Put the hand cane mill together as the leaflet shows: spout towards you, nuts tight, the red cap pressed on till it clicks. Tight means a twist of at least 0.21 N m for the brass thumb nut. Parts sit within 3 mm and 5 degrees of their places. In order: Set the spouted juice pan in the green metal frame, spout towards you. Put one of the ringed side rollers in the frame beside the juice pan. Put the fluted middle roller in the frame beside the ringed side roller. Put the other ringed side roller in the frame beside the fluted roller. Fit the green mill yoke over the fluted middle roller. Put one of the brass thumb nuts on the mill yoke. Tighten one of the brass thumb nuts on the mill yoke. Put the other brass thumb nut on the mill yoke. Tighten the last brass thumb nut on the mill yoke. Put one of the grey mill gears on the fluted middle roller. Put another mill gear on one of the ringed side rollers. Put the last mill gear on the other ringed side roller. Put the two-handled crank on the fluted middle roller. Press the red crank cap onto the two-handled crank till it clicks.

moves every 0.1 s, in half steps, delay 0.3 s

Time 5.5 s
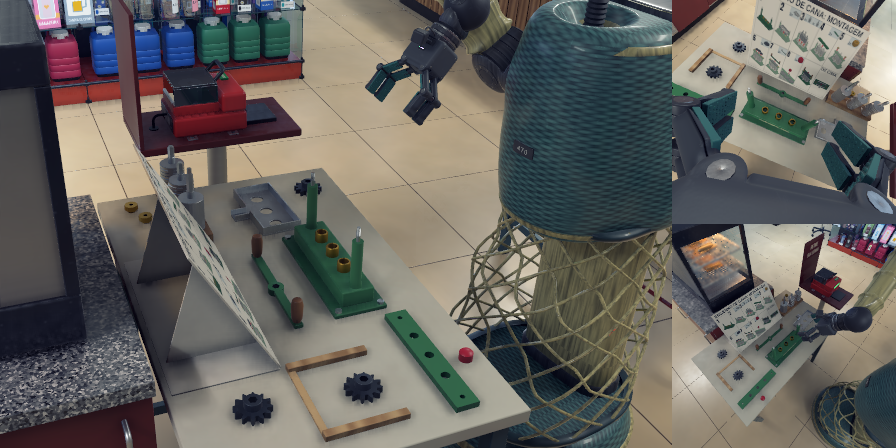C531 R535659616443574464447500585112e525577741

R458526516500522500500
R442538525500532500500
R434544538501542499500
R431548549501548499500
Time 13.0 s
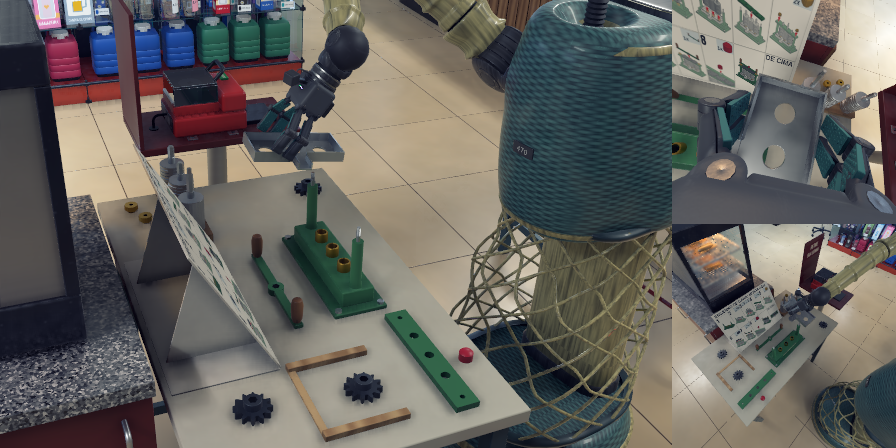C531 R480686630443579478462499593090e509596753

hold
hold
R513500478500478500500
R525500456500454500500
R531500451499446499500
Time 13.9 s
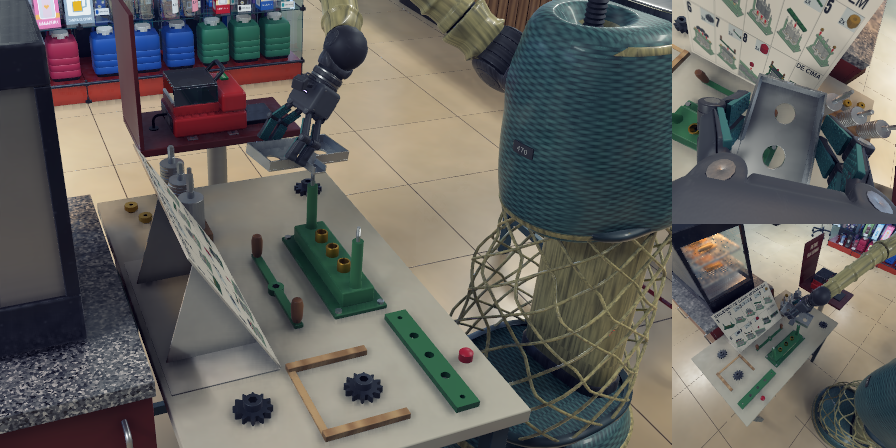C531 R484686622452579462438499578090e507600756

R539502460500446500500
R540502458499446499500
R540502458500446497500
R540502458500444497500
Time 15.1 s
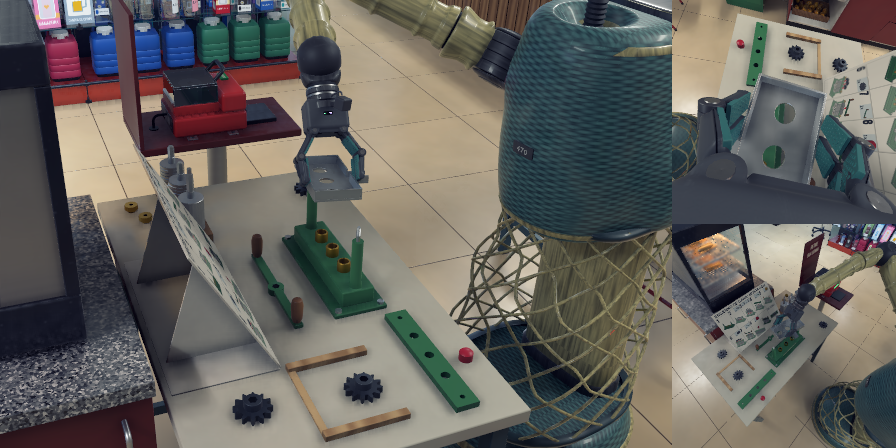C531 R509689596516579441404500473090e491626748

R510570491
R503572497
R503578500
R502580496
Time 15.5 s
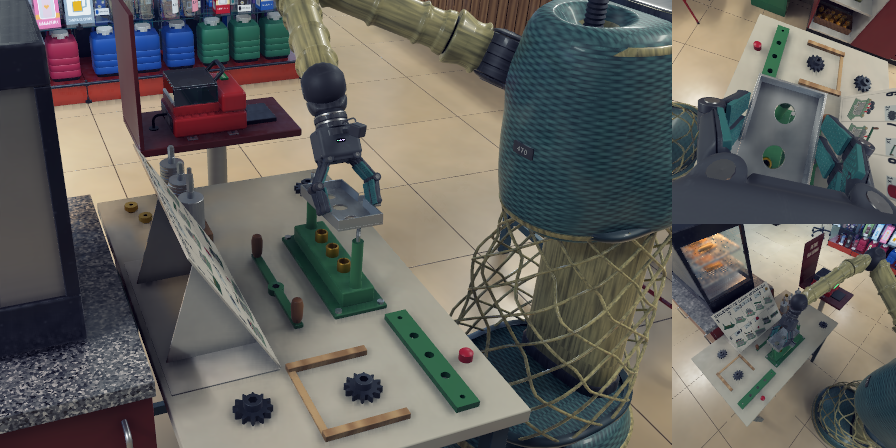C531 R516699588524579443408500461090e488632738

R506574492
R505582493
R503574497
R496560504
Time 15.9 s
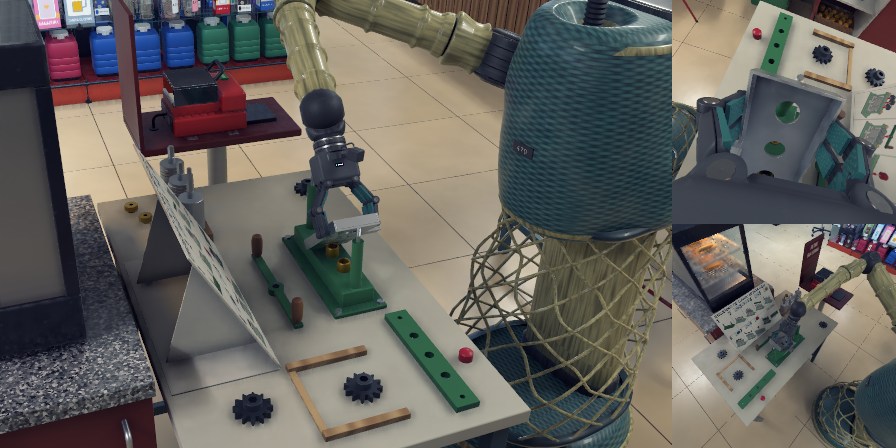C531 R516710589526577442408501460090e486638737

R490548509
R487542512
R485540513
hold
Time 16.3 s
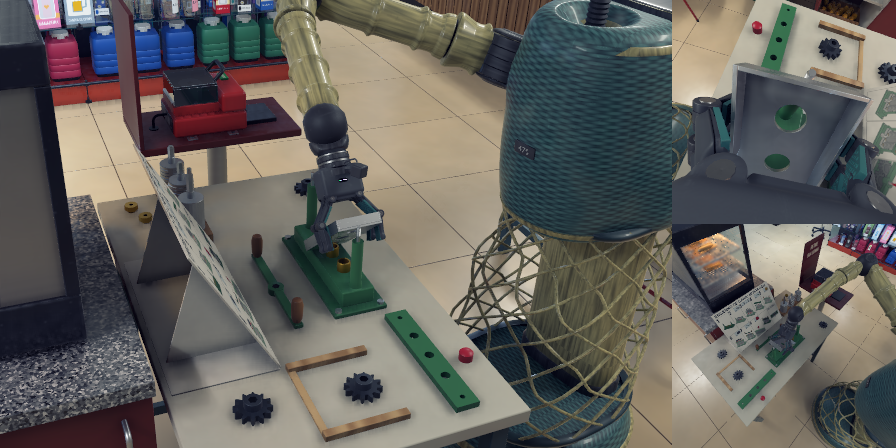C531 R518717586525579445408503462094e485639732

R485534513
R487528512
R491518508
R494506505
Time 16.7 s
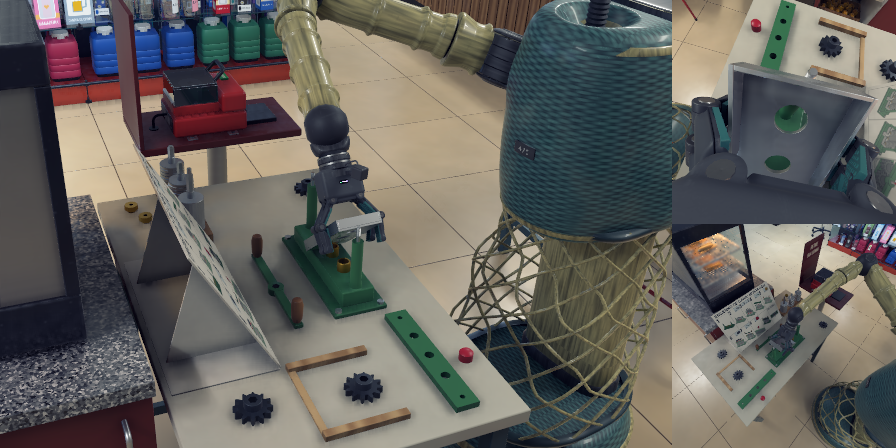C531 R518718586525580445407503463095e485638731

R497496503
R497486503
R499476501
R499466499
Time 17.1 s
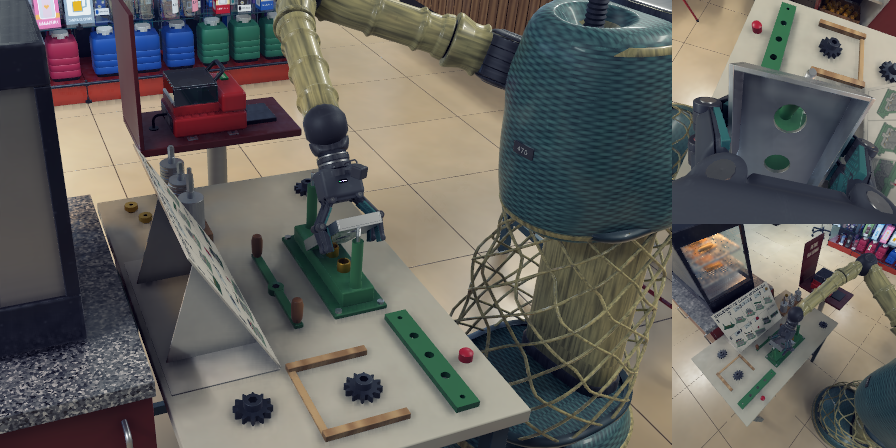C531 R518717586526579445408503462093e486639732

R499470499497498503500
R497480500
hold
R499496501
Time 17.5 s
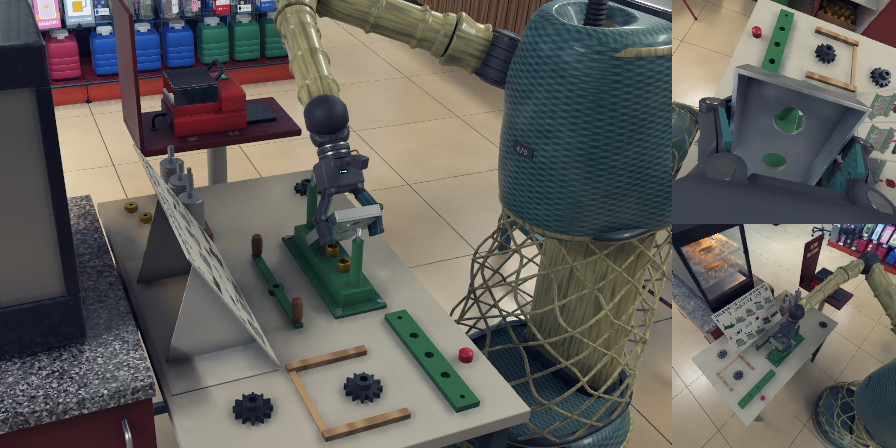C531 R518712586524579444408500461089e486636733

hold
R500498503500502500500
hold
hold
R497494505503500500500
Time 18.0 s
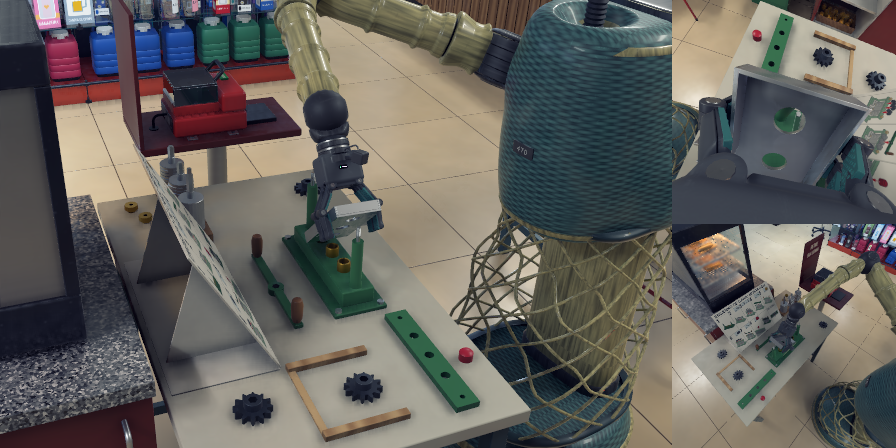C531 R517710586524579443408499460089e486636734

R494488514
R487488528
R484494539
R479500543
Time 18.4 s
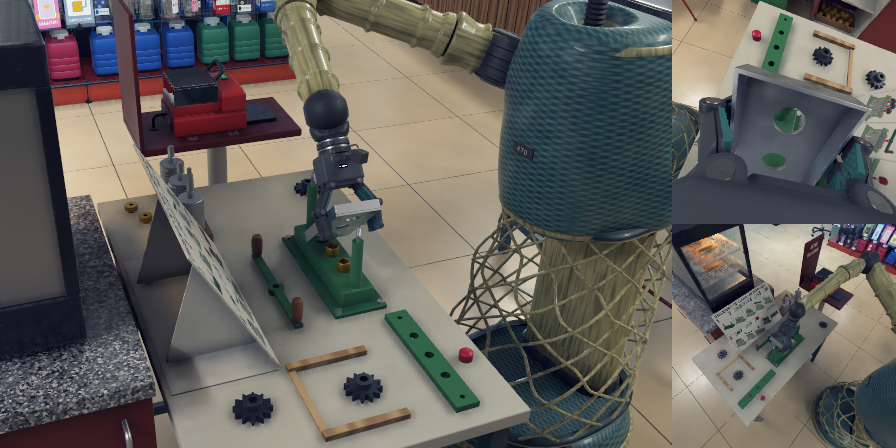C531 R517710587524579443408500461089e486636735

R482504540
R489512526
R497518511
R499518501
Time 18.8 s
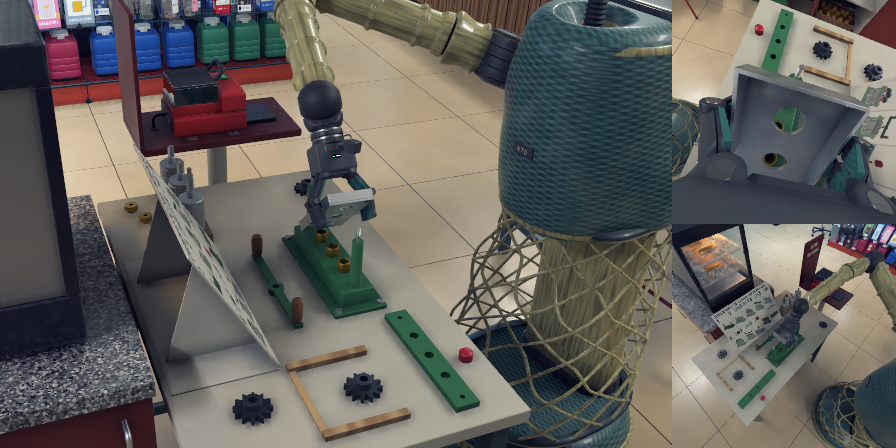C531 R513708595524579443408500461089e487637743

R499514501
hold
hold
hold
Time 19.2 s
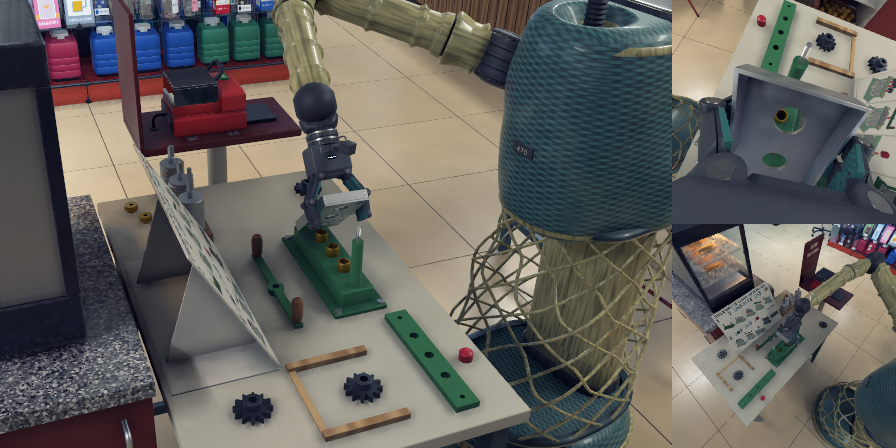C531 R512711598524579444408500461089e486639747

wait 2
R501500499
hold
R501498499
hold
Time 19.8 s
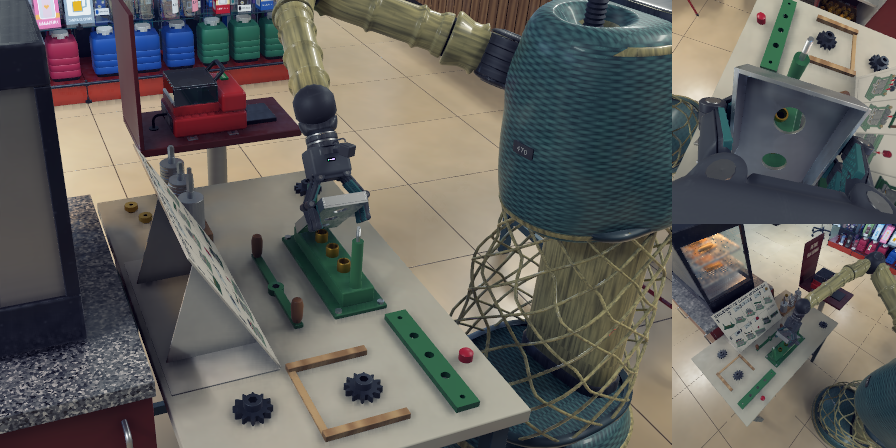C531 R512712598524579443408500461089e486639747

hold
hold
R501502499
R501504499
R501508499
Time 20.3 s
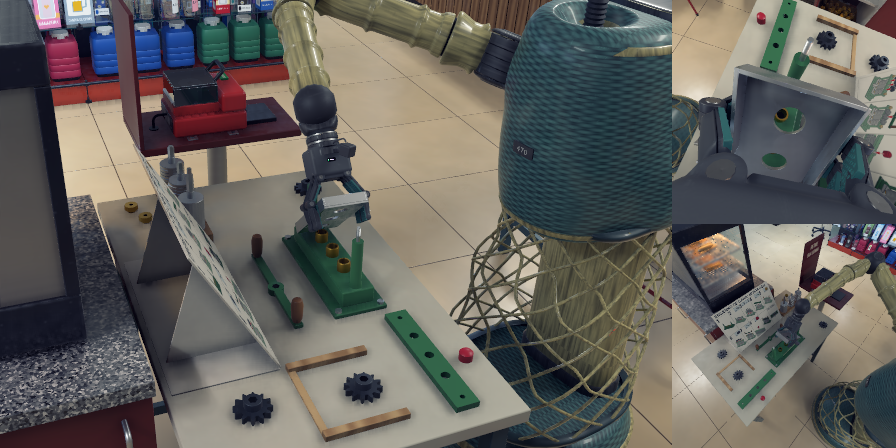C531 R512712598524579444408500461089e486639746

R503508495
R505508493
R505506490
R505508490
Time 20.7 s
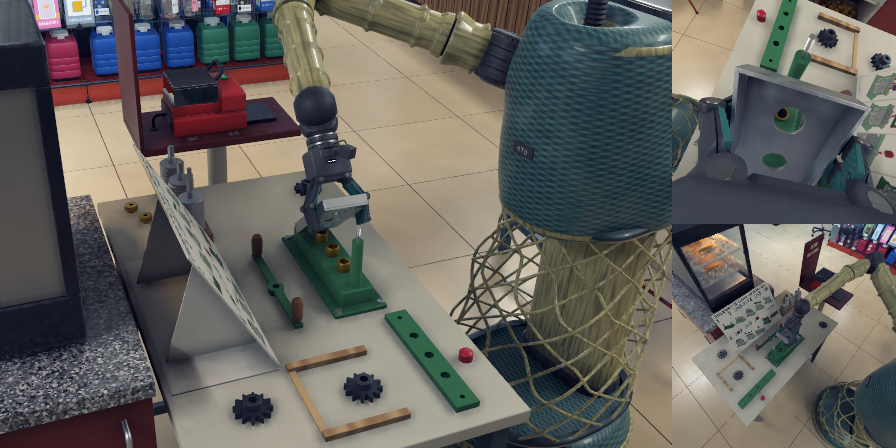C531 R512714598524580444408500461089e486639746

R506508489496500498500
R506508489
R506508492
R506508492
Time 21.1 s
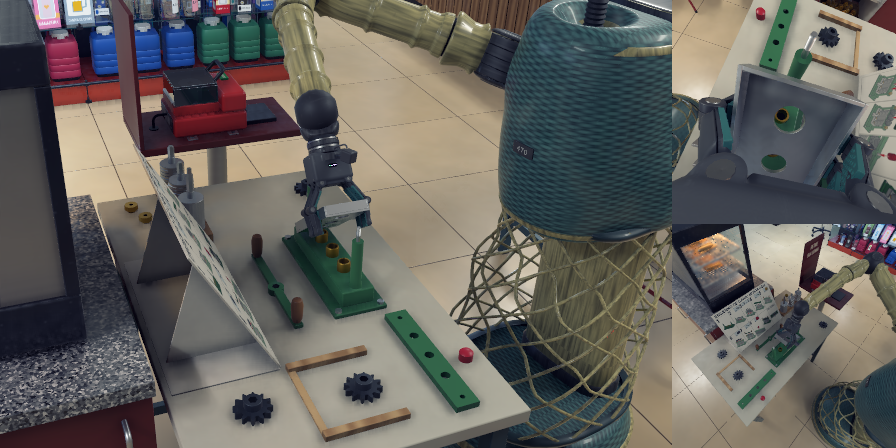C531 R512715597523580445408500461089e486639744

R506508492
R505510490
R505512490
R505512490
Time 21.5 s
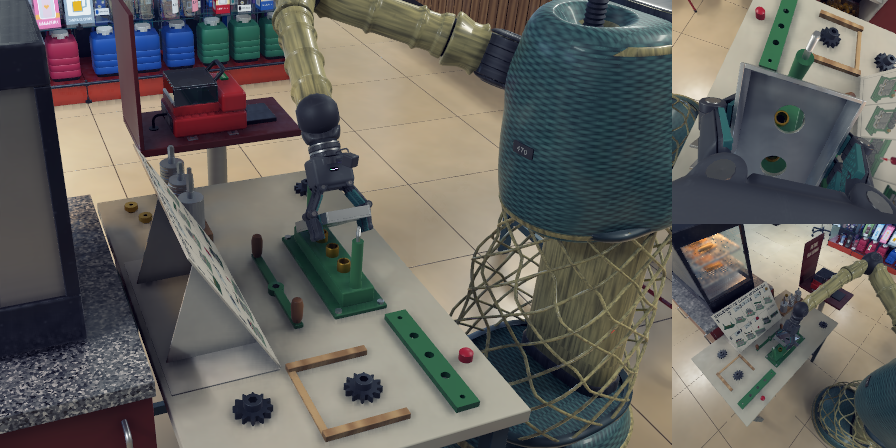C531 R513716596523580445408500461089e486639742

R505512490
R506512492
R506512492
R506512492
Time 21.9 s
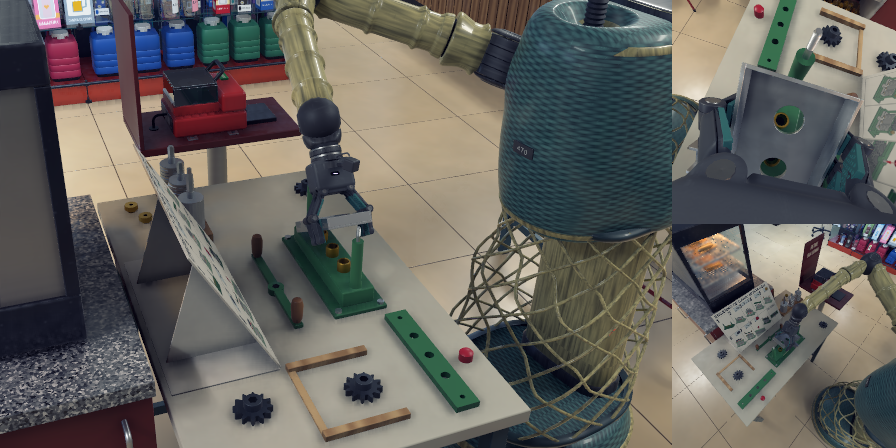C531 R513718594523580445408500461089e486639740

R506512492
R505514493
R505514493
R505514493
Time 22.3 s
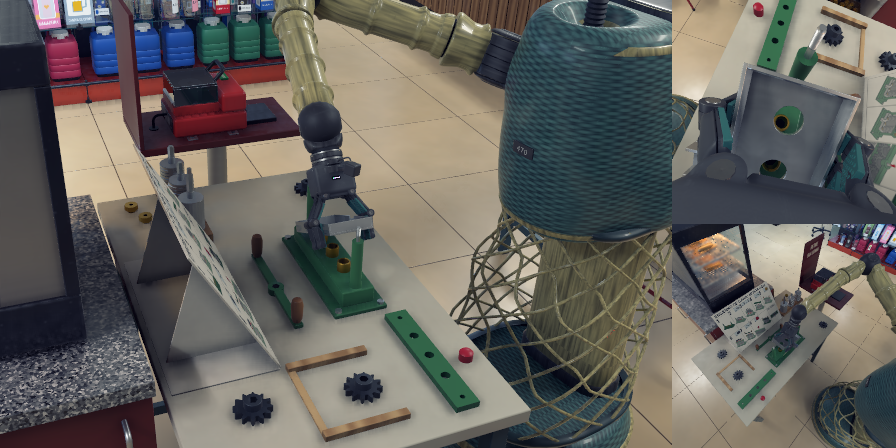C531 R514720593523580445408500461089e485640739

R503512495
R503512495
R503512495
R503514495
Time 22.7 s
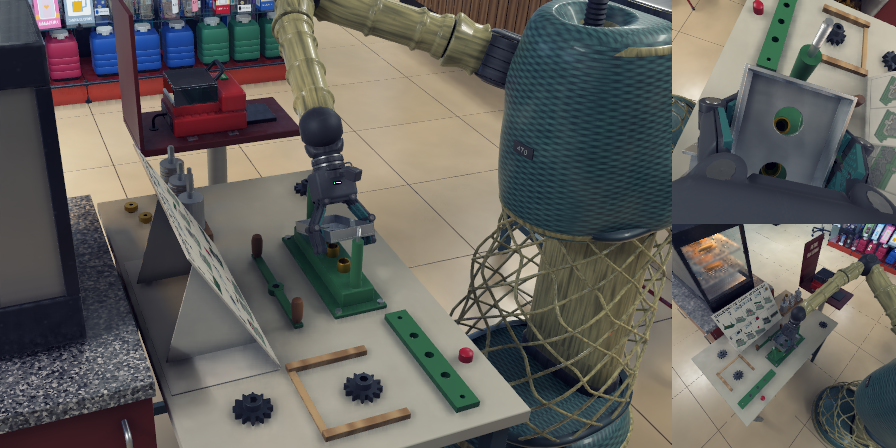C531 R515722592523580445408500461089e485640737

R503514495
R503512495
hold
hold
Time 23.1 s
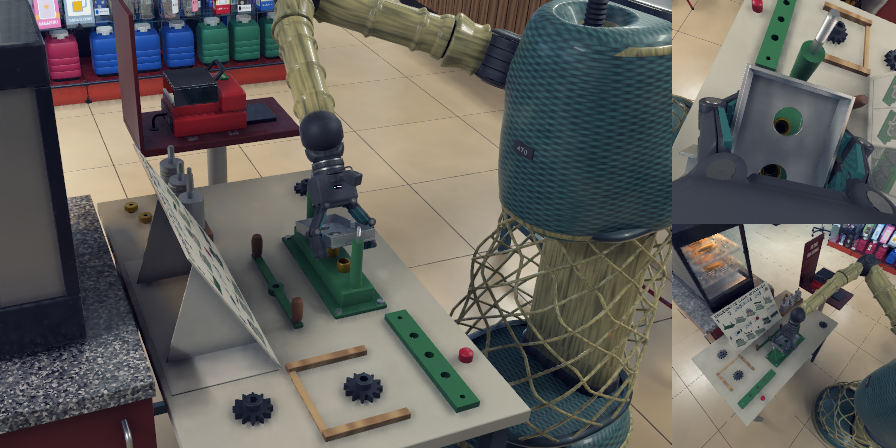C531 R515724591523580445408500461089e485641736

hold
R503510497
R503514497
R503518497
R502520496
R502522496
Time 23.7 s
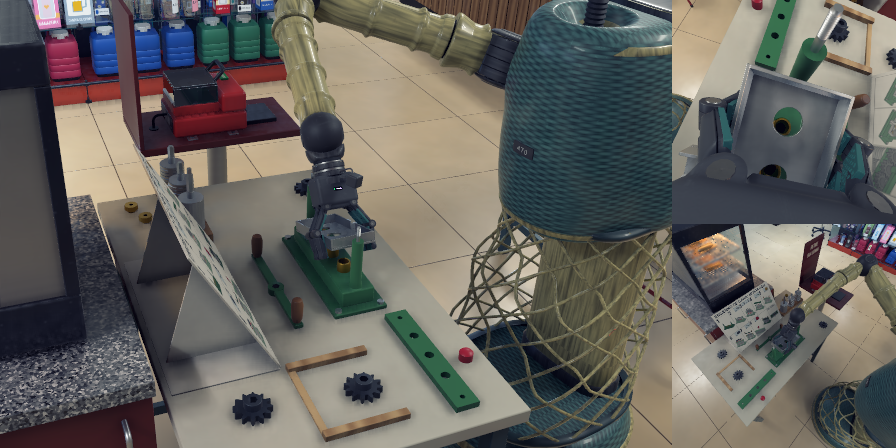C531 R515724591523581446408499461089e485641735

R503522497
R503522497
R503520497
R501518499
